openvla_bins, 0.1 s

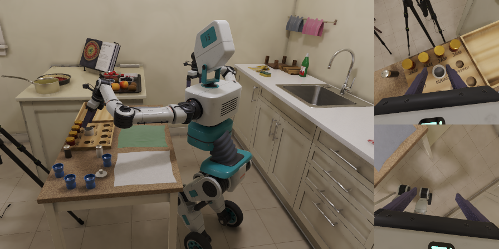R 53 -229 1859, -4 90 44, 63 -31 71, 128. L -558 -9 1441, -49 76 42, 9 -44 90, 61. Base. Camera 744, 4 -90 -44

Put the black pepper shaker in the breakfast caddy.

128 128 128 128 128 128 255 126 130 117 127 128 128 116 128 128 128
